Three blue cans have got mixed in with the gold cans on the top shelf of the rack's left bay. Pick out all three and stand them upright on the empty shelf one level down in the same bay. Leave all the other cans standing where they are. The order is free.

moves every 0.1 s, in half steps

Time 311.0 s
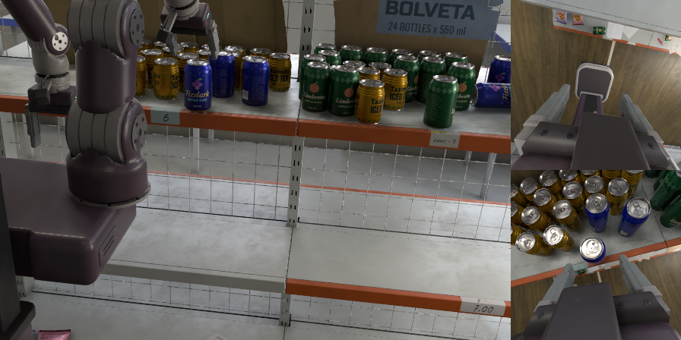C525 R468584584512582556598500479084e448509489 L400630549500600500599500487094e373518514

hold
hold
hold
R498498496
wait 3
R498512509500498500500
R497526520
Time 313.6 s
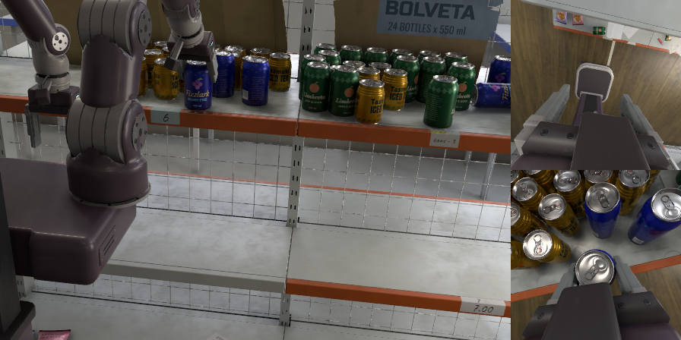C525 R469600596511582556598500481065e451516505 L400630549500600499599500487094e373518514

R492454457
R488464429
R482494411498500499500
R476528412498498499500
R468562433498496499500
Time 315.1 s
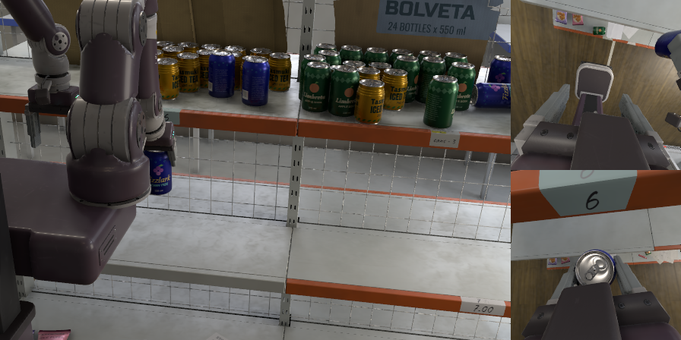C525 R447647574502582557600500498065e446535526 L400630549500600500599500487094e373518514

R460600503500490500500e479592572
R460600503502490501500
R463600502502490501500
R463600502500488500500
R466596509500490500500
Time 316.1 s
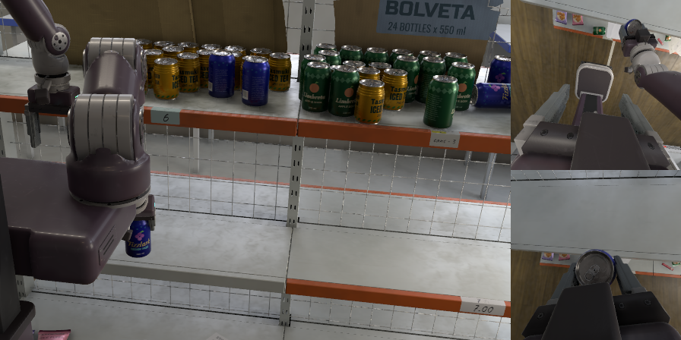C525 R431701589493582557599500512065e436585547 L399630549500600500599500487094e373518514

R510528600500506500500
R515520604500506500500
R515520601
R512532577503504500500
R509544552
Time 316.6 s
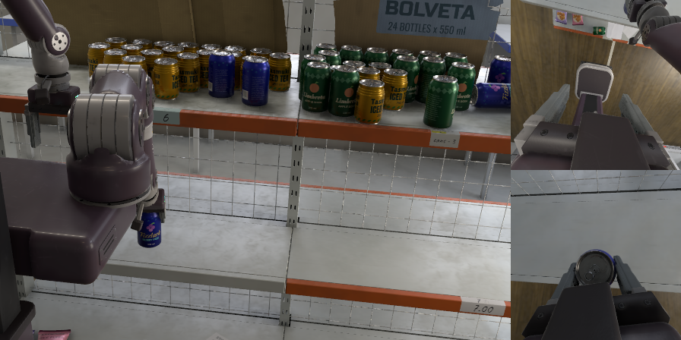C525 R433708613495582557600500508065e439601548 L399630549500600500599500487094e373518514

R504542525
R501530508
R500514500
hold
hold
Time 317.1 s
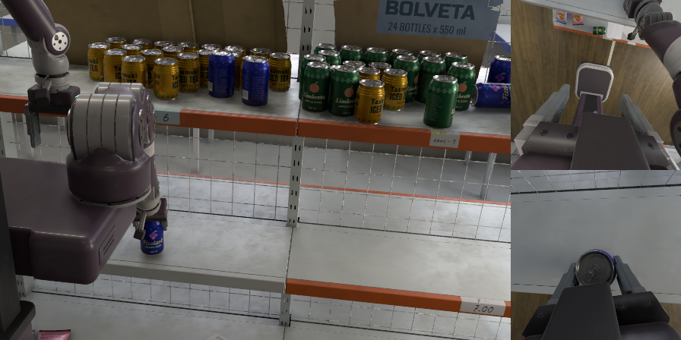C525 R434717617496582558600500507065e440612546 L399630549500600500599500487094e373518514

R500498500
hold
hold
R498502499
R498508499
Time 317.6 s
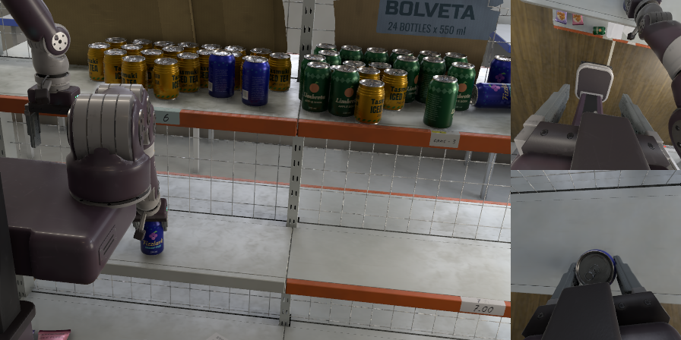C525 R434718617496582557600500507065e440612546 L399630549500600499599500487094e373518514

R500510497
R501508498
R500498497
R500498497
hold
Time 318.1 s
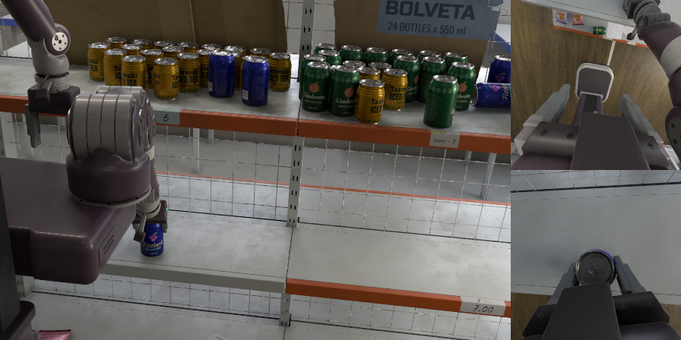C525 R434719617496582558600500507065e440614545 L399630549500600499599500487094e374518514

hold
hold
hold
R500498500500500500519
hold
hold
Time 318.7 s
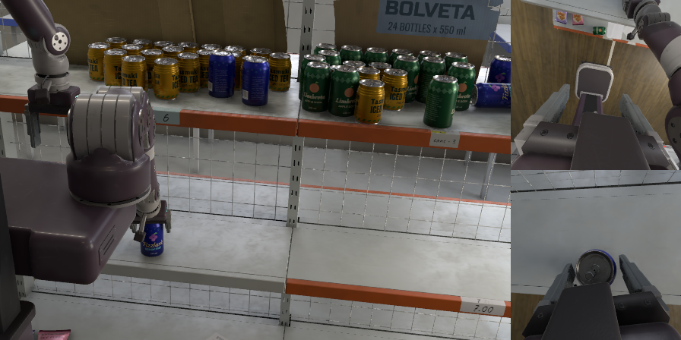C525 R434719618496582558600500507084e440614545 L399630549500600499599500487094e373518514

hold
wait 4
R500496497
hold
hold
hold
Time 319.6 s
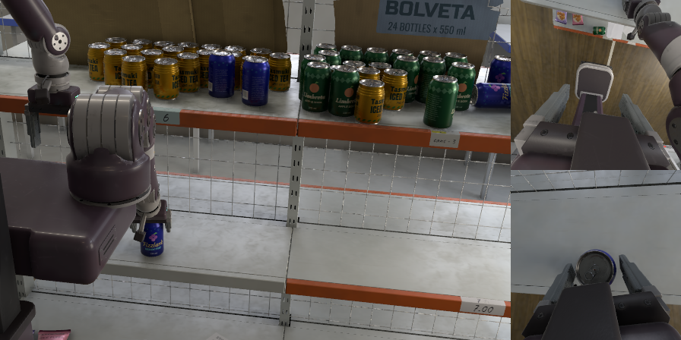C525 R434719617496582558600500507084e440614545 L399630549500600499599500487094e373518514

R501482488
R501464476
R503444460
R506432445
R513428430498502499500
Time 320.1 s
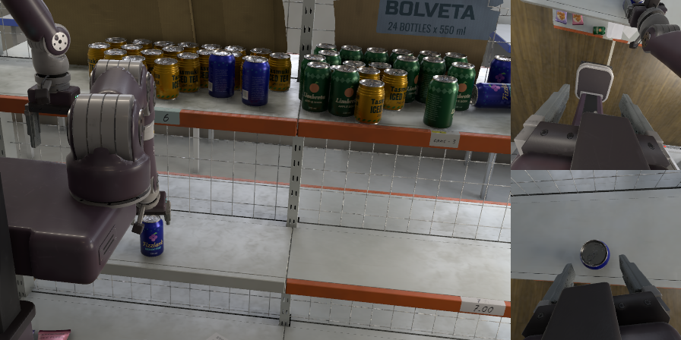C525 R435708610496581558600500507084e440597548 L399630549500600499599500487094e373518514

R520434420497504500500
R524438415499506502500
R529440412500506500500
R532438417498506499500
R538430423498508499500
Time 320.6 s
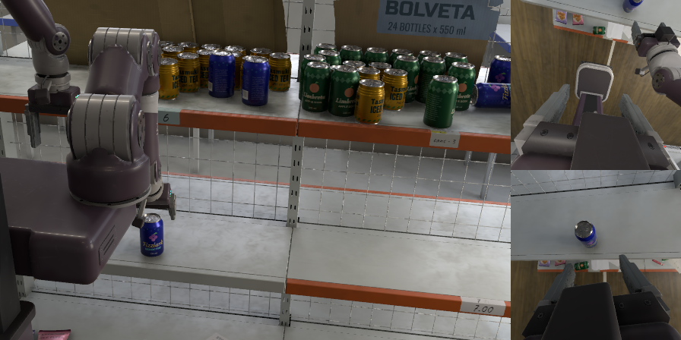C525 R442691587498582557600500503084e444575545 L400630549500600499599500487094e373518514

R542422434500512500500
R544416448500514500500
R546410462500514500500
R548408473500514500500
R550402483498514499500
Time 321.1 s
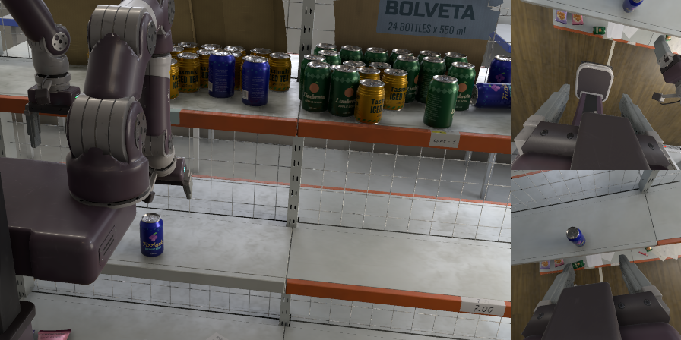C525 R455665574506582557600500490084e451552536 L400630549500600499599500487094e374518514

R551402488498514499500
R550400493500514500500
R550402493500516500500
R550400493498516499500
R550398493498514499500
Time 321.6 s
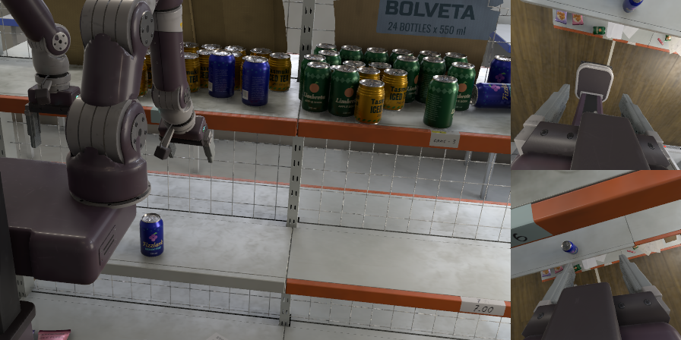C525 R469639573513582556597500477084e456529518 L400630549500600499599500487094e374518514

R550398493500514500500
R550400493500514500500
R550400493498514499500
R552400491498514499500
R552398491500514500500
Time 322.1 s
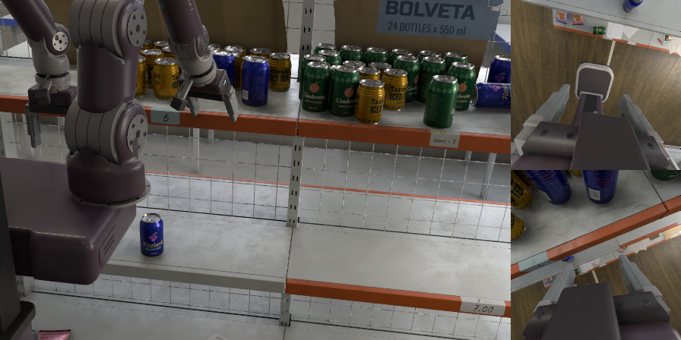C525 R482612571520582553594500465084e454514498 L400630549500600499599500487094e374518514

R553400492500514500500
R553402502500514500500
R554404515501512498500
R546418542
R536434569
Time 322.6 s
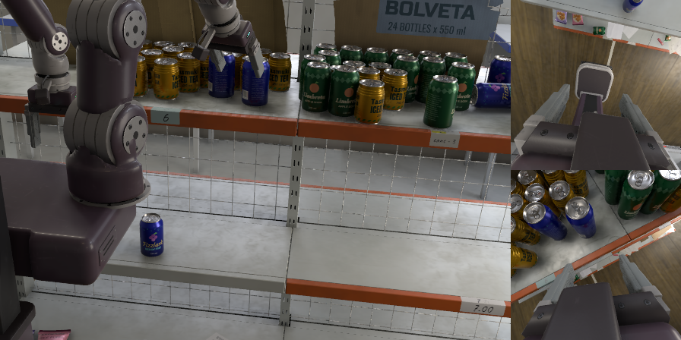C525 R494590575524582552590500457084e453510490 L400630549500600500599500487094e374518514

R527456588498498499500
R518474593500496500500
R510488577501496498500
R503492552501496498500
R499492524
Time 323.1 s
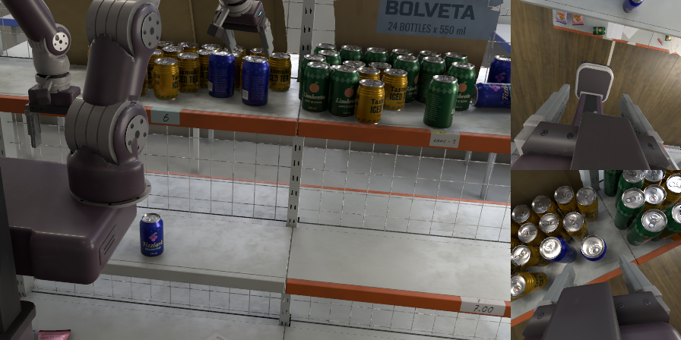C525 R499584596523583551592499460084e459516505 L400630549500600499599500487094e374518514

R498496506
R497498500503500500500
hold
hold
hold
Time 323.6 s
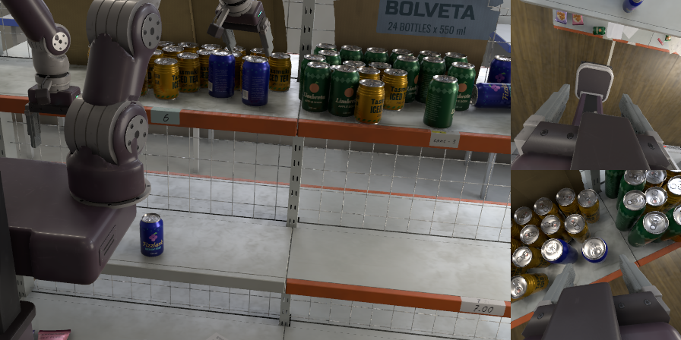C525 R499584597523582552592500460084e460517506 L400630549500600499599500487094e373518514

hold
R498496496
R496496495
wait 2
R498498499
hold
R500506503
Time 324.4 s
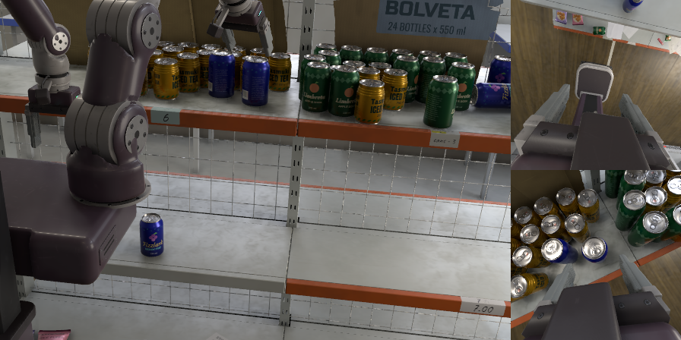C525 R499584597523582552592500460084e459517505 L400630549500600499599500487094e374518514

R503520512
R509536524
R514554535
R515556536501498498500
R513546530
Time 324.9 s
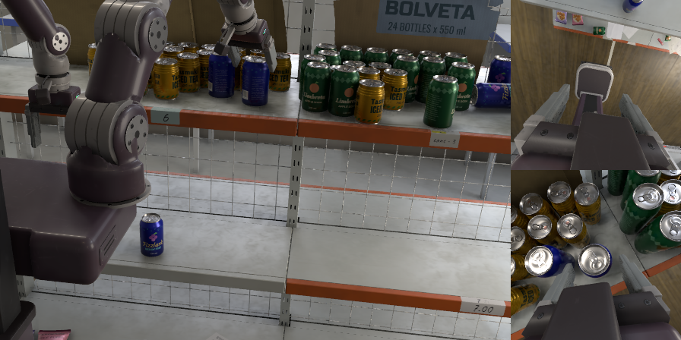C525 R502596605523582552592499461084e463523514 L400630549500600500599500487094e373518514

R507534520
R505526514
R503516510
hold
hold
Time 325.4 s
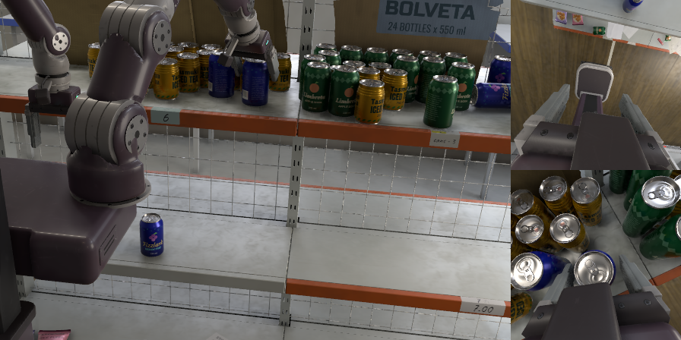C525 R503602609523582552592500461084e465527519 L400630549500600500599500487094e373518514

hold
R498496499500500500477
hold
R498498499
hold
hold
R497498498500500500495
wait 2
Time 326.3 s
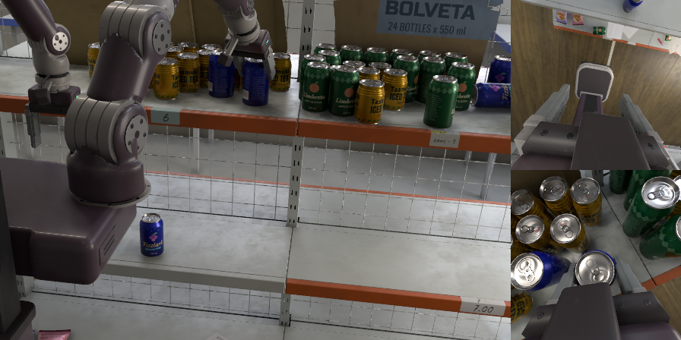C525 R503602609523582552592499461065e465527519 L400630549500600499599500487094e374518514

R496478492
R493460482502500501500
R490454453502502501500
R488460423500506500500
R486474402500506500500
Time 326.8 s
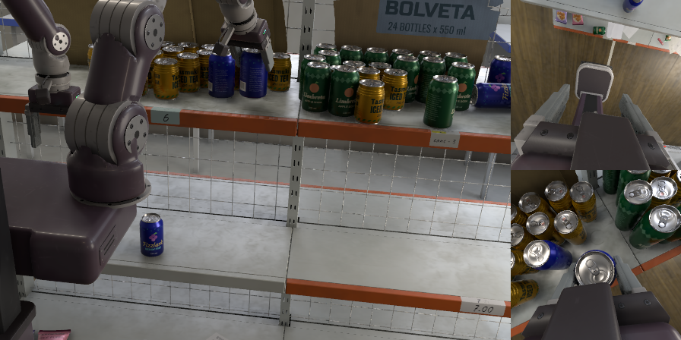C525 R502594600524581553591500459065e462520510 L400630549500600499599500487094e373518514

R485492389499508502500
R485510389497508500500
R486528395497508500500
R485556416497506500500
R484582438497504500500
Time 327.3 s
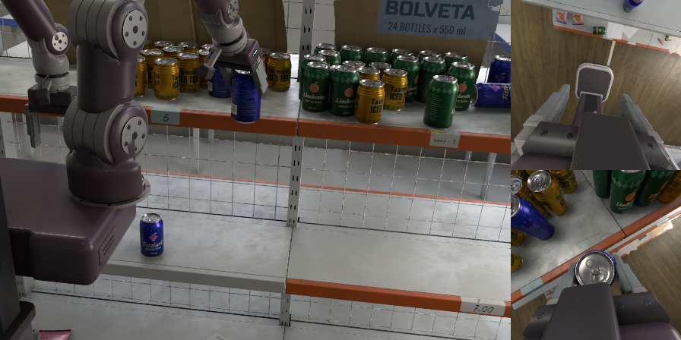C525 R498601571527582551588500453065e456512493 L400630549500600499599500487094e374518514

R484598468e518514533
R484606488500498500500e527528558
R484608498e531540568
R484610498500498500500e533552572
R486608499500496500500e532560574
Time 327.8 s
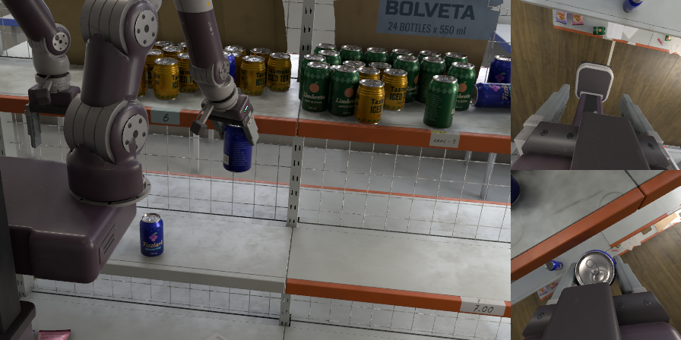C525 R494631569526582550589500454065e463521507 L400630549500600500599500487094e374518514

R486608499e533568572
R484608498503496500500e530576573
R484606501
R484608501500496500500
R484608501
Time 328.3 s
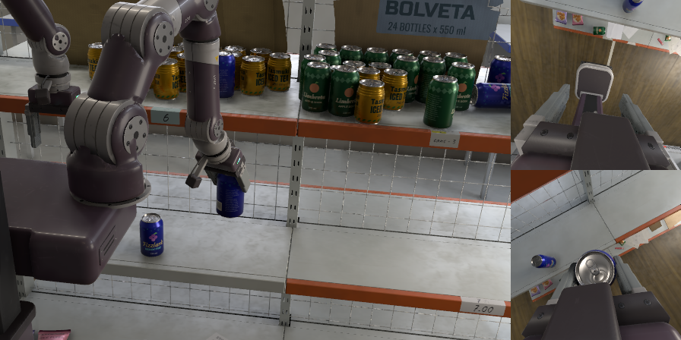C525 R491658569525582551590500457065e471542526 L400630549500600500599500487094e373518514

R486608499500498500500
R486608499501496498500
R486608505
R488604513502496501500
R490598530500494500500
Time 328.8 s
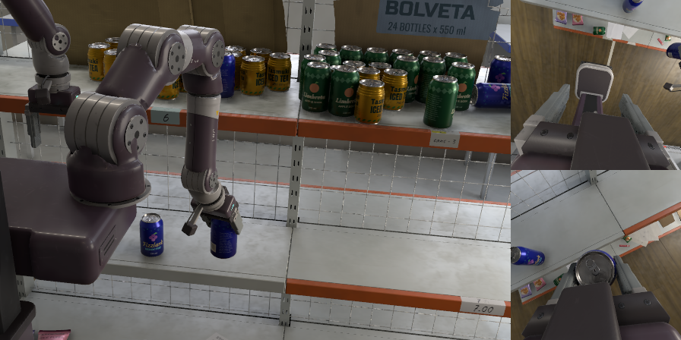C525 R488687571523582552592500460065e474571537 L400630549500600500599500487094e373518514

R494590551500494500500
R499572574500494500500
R503554590500492500500
R507536600501492498500
R509524604503494500500
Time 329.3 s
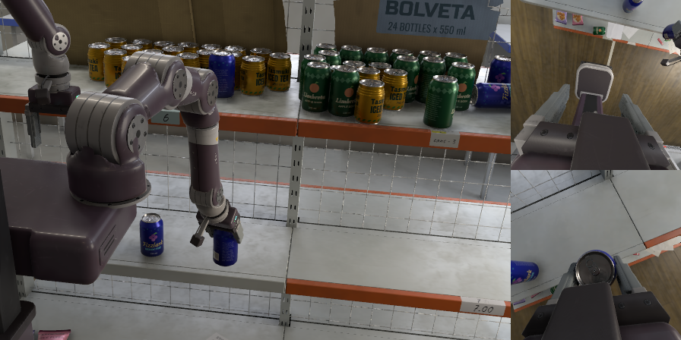C525 R488707594519582554594500466065e471592543 L400630549500600500599500487094e373518514

R510526600502496501500
R509532584500496500500
R505532554
R502532524
R500526507
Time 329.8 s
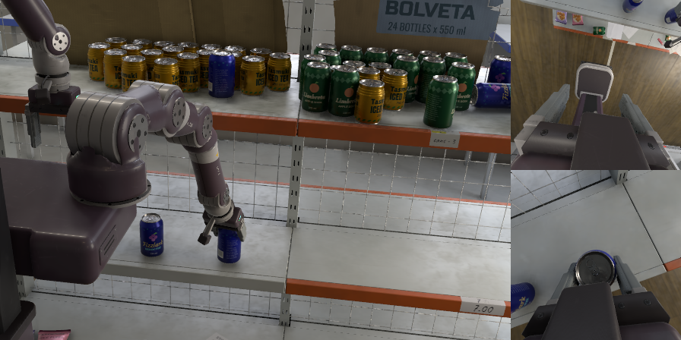C525 R490717610518582554595500469065e469610542 L400630549500600500599500487094e373518514

R499518502
R500510500
hold
hold
R500498500
hold
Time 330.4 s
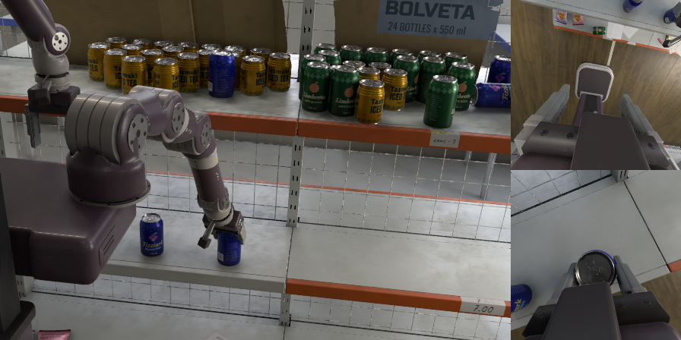C525 R490719610518582554595500468065e468614541 L400630549500600500599500487094e373518514

hold
hold
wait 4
R498498499500500500519
hold
hold
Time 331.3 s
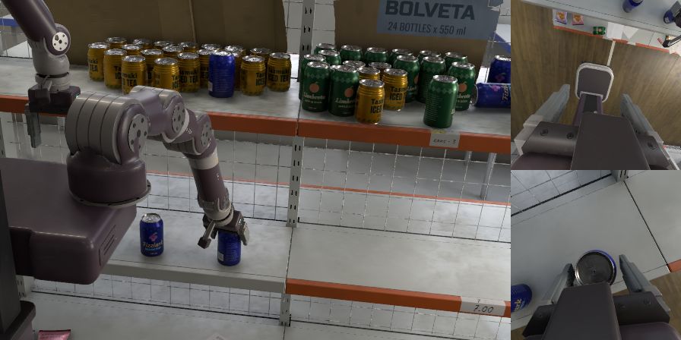C525 R490719610518582554595500468084e468614541 L400630549500600499599500487094e373518514

hold
hold
R500494497
R497482488
R491466476
R486446459
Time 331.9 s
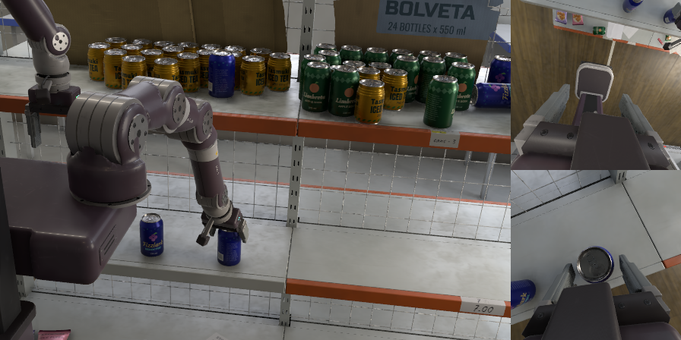C525 R489714606518582554595500468084e469608543 L400630549500600499599500487094e373518514

R484428445
R483424430500502500500
R482426417
R485430414500502500500
R484428415500504500500
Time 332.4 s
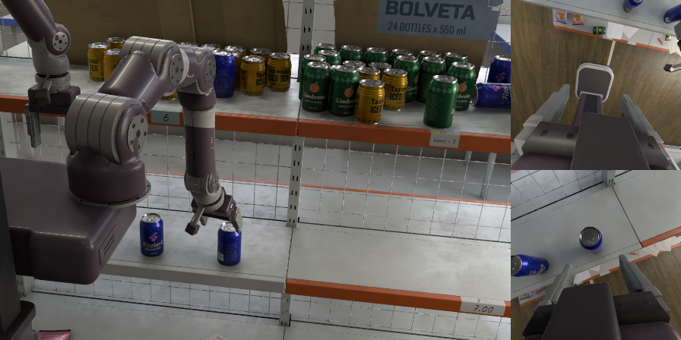C525 R485696588519582555594500467084e470581542 L400630549500600499599500487094e373518514

R484422425
R485412434
R486402449
R488396466
R489392482
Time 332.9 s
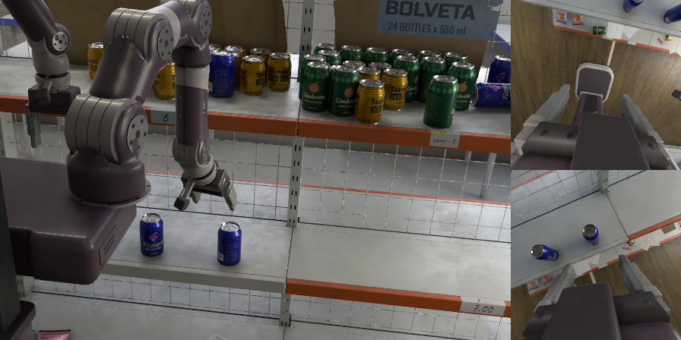C525 R481672573520582554594500466084e468556533 L400630549500600499599500487094e374518514

R488388493
R488388499500498500500
R490388500
R490388500500496500500
R489386502
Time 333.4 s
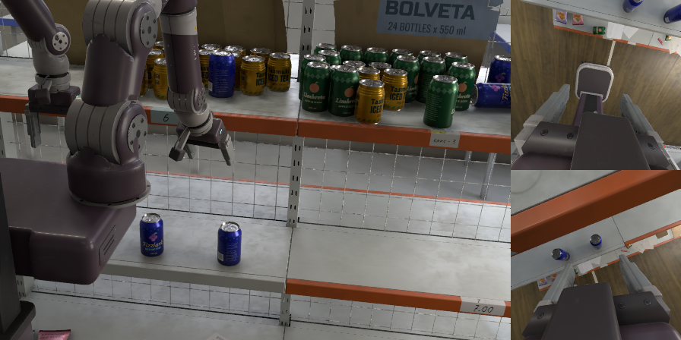C525 R479639572518581555595500468084e461530517 L400630549500600499599500487094e374518514

R489384502
R489386502497498500500
R489386502498496499500
R489386502500496500500
R488384506
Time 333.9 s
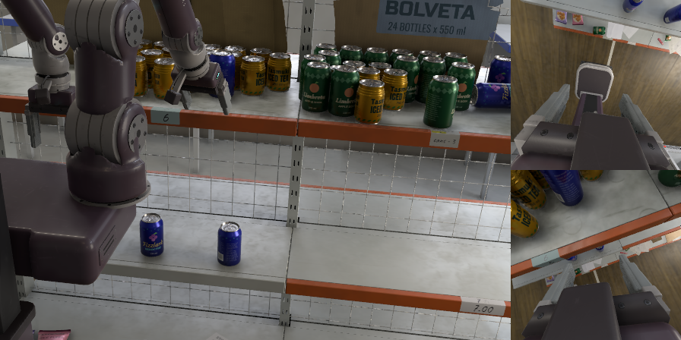C525 R476609572517582555595500470084e452513495 L400630549500600499599500487094e374518514

R489386514500496500500
R495396536
R499414562500496500500
R505440586500494500500
R509464602
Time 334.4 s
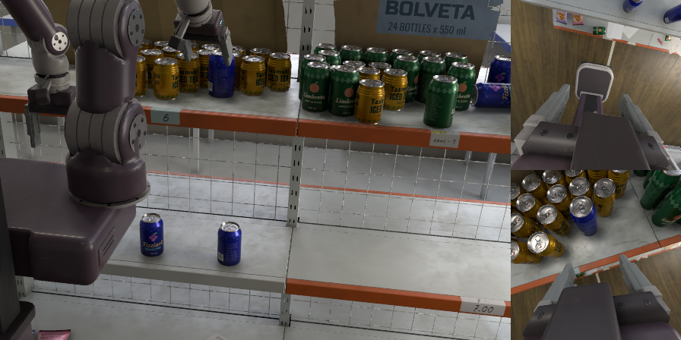C525 R476587588515582555597500474084e450511492 L400630549500600500599500487094e374518514

R513480607500496500500
R511486603
R507490580503498500500
R505492556
R502494527
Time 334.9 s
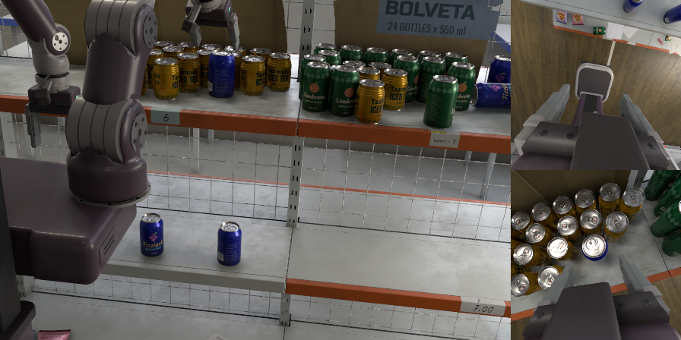C525 R478584610514582555597500476084e455519512 L400630549500600500599500487094e373518514

hold
hold
hold
R501514508
R503530520
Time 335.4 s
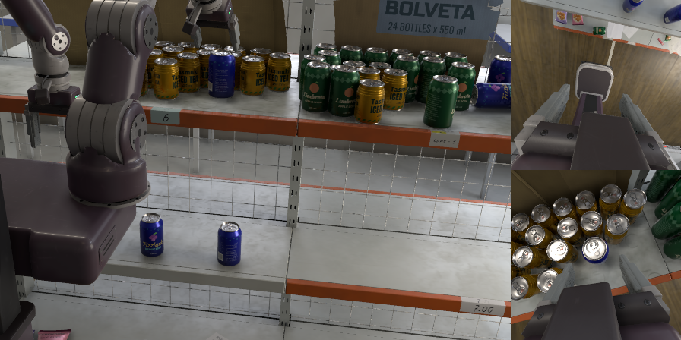C525 R479586611514582556597500476084e455520513 L400630549500600500599500487094e373518514

R507546530
R508554536
R509550532
R505538524
R502528517
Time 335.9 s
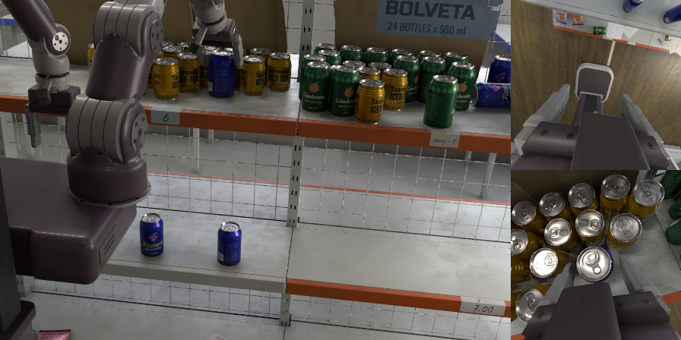C525 R481599620514582555597500476084e458528523 L400630549500600500599500487094e373518514

R502520514
R501512508
hold
hold
R498496496501500498477
